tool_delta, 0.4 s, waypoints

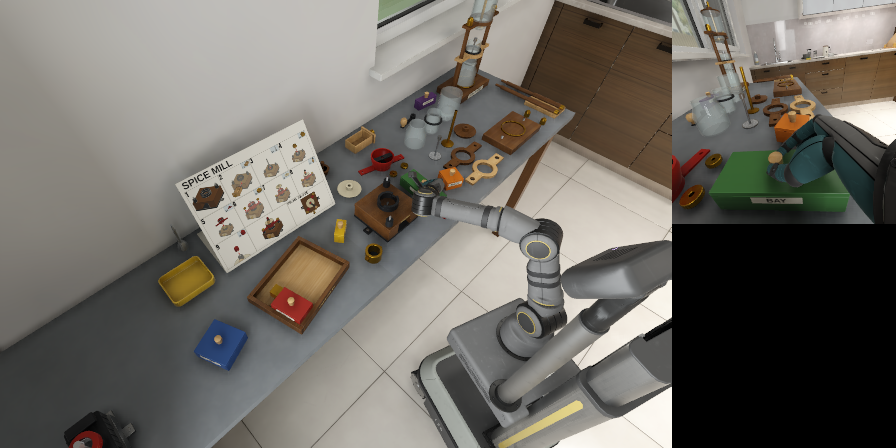R 287 949 916, -26 62 74, 94 0 34, 5, tips 13 26 104, 13 52 106, 6 37 57. Base. Camera 1856, -1 79 62, 100 1 0

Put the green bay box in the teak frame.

R529499473502501498495t501509497i501492498m500500497 B500500500
